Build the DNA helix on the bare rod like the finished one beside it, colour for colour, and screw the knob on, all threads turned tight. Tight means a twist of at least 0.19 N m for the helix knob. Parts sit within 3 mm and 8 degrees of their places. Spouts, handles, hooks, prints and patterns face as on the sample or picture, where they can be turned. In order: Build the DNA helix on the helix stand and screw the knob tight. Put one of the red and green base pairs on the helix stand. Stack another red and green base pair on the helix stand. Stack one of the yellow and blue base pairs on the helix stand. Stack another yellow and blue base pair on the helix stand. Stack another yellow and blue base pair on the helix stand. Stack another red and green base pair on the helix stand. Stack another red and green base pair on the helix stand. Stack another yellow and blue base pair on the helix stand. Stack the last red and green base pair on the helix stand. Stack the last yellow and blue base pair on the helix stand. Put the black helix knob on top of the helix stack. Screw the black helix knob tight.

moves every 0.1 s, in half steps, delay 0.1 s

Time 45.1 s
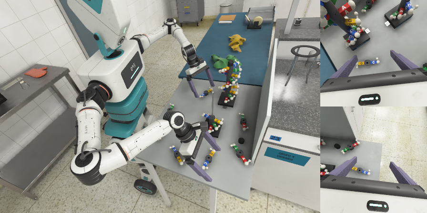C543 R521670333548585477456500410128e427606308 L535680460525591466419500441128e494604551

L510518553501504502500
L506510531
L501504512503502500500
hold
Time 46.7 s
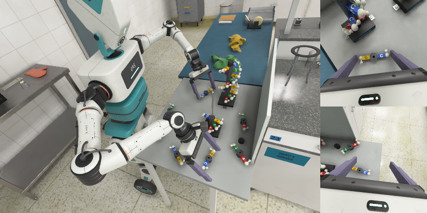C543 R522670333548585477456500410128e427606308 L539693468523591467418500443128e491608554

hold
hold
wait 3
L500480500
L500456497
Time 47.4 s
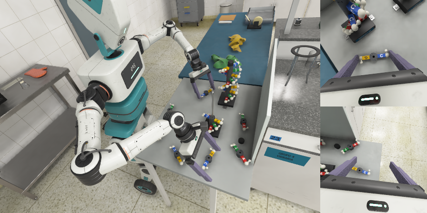C543 R521670333548585477456500410128e427606308 L539693468523591467418500443115e491608554

L496432485500506500500
L491418472500510500500
L487414457500514500500e517470482
L482416446500520500500e523466475
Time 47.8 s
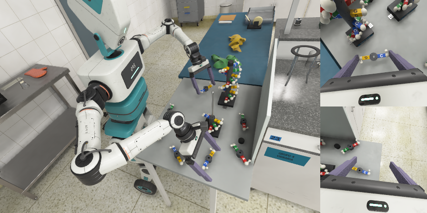C543 R521670333548585476456500410128e427606308 L538679465522591466416500446115e491604555

L480418440500522500500e527466469
L481418439500522500500
L481418439500520500500
L481420439498520501500
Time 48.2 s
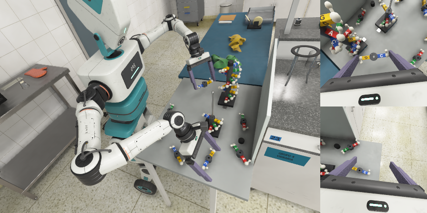C543 R521670333548585476456500410128e427606308 L534661452517591463408501460115e497597548

L483420438498522501500
L484420436500522500500
L486422435500522500500
L488426431500522500500e523458435
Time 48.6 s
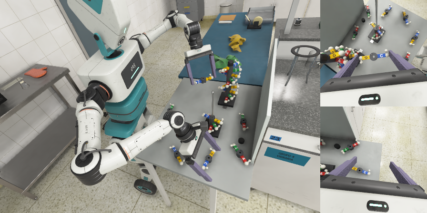C543 R522670333548585476456500410128e427606308 L530643439510591461403500476115e503590537

L490432424500522500500
L494438419499522498500
L505452414499522498500
L513466408498522501500
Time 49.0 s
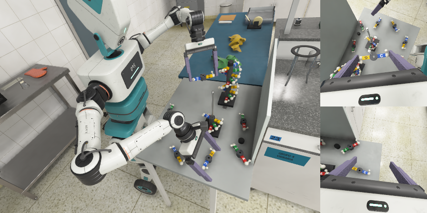C543 R521670333548585476456500410128e427606308 L527628422503592460400500493115e508581521

L520484407498520501500
L522496413499518498500
L521500431498512497500
L516500455499508498500
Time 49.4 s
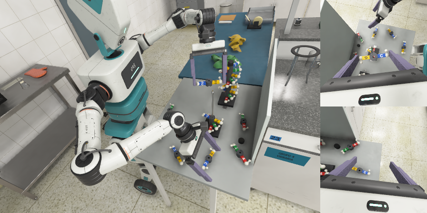C543 R522670333548585476456500410128e427606308 L530623405496592460400499507115e512580499

L509500478499504498500
hold
L501500502
hold
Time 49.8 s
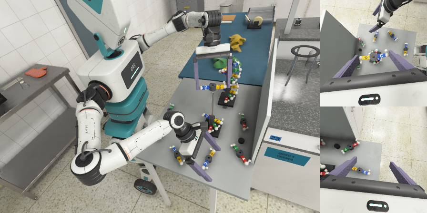C543 R522670333548585477456500410128e427606308 L533623396494591460401500513115e512581492

hold
hold
L500512500
L500528500
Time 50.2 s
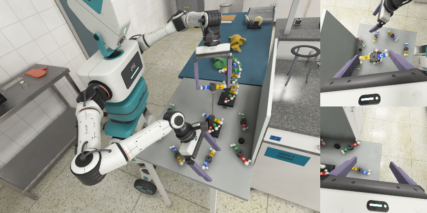C543 R521670333548585477456500410128e427606308 L533623396495591460401500513115e512581492

L501540502
L501546502
L500560500e507522510
L500580500e509532508
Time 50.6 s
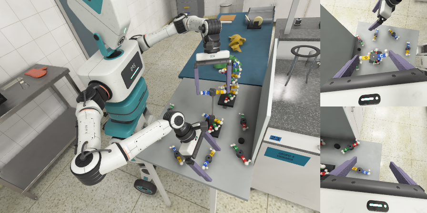C543 R521670333548585477456500410128e427606308 L533633396495591460401500513115e513584493

L500590500e508536511
L500594500
L500592500
L500588500
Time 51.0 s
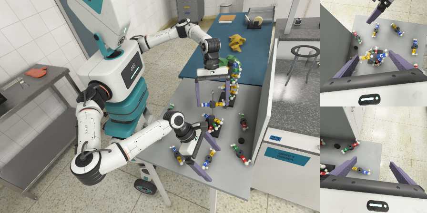C543 R521670333548585477456500410128e427606308 L533653396495591460401500513115e515592495

L500576500
L500558500
L500538500
L500522500
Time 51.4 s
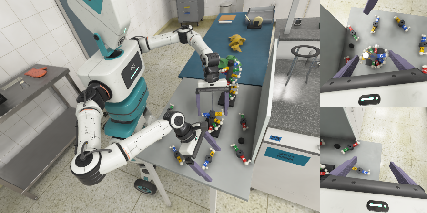C543 R521670333548585477456500410128e427606308 L533667396495591460401500513115e516600495

L500512500
hold
hold
L501500502500502500512
hold
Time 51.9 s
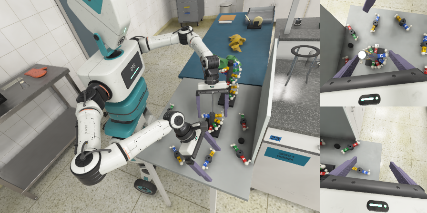C543 R521670333548585477456500410128e427606308 L533670396495591460401500513115e516602495

L500500500
hold
hold
L500500500
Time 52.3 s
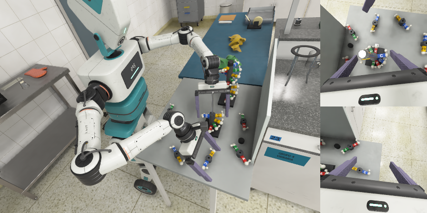C543 R521670333548585477456500410128e427606308 L533670396495591460401500514127e516602495

L500492507
L503476520
L498458537500500500460
L486444551500502500460
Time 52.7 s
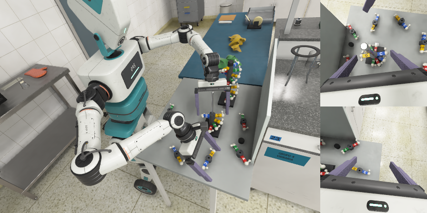C543 R522670333548585477456500410128e427606308 L533666399495591460401500514127e516601498

L460452550500506500460
L426478538501510502500
L404500525501512502500
L398512515501514502500e495492524
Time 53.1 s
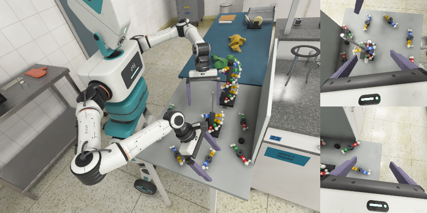C543 R522670333548585477456500410128e427606308 L521659409493591460402500518127e514596509

L398522507501514502500e498492507
L397528500501514502500
L401536492498514501460
L404542485498514501460
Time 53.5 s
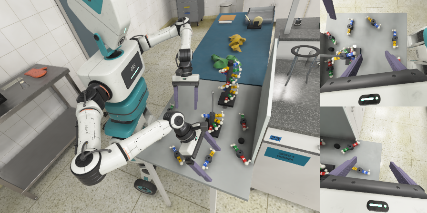C543 R521670333548585477456500410128e427606308 L499664410489591461404501528087e514595511

L407546480501514502500
L412550474501514502500
L415554471500512500500
L418552472498512501500
